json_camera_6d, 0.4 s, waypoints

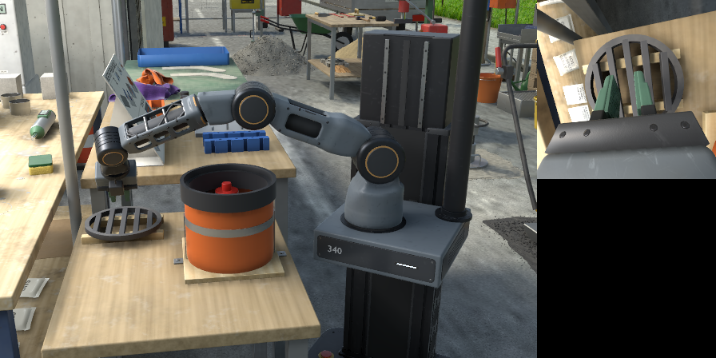R -375 36 1588, -8 58 81, 99 -6 14, 23. Base. Camera 668, 0 -94 -33
{"arm": {"position": [-0.375, 0.036, 1.588], "rotation": [-0.131, -0.810, 0.571, 0.988, -0.061, 0.140], "gripper": 0.023}, "base": [0.000, 0.000, 0.000]}

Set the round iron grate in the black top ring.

{"arm": {"position": [-0.373, 0.097, 1.608], "rotation": [-0.128, -0.815, 0.565, 0.988, -0.056, 0.142], "gripper": 0.023}, "base": [0.000, 0.000, 0.000]}
